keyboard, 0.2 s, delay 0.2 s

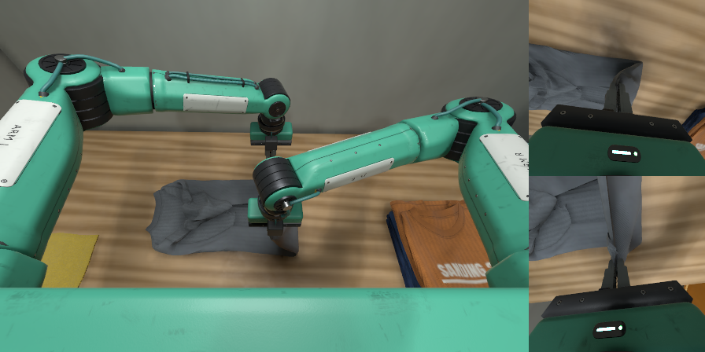R 22 541 222, 0 100 1, 100 0 0, 4. L 18 543 458, 0 100 0, 100 0 0, 4. Base. Head 0 54. Camera 1509, 0 82 58, 100 0 0

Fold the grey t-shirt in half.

R> x4 L> x4 B 0 58 0.1
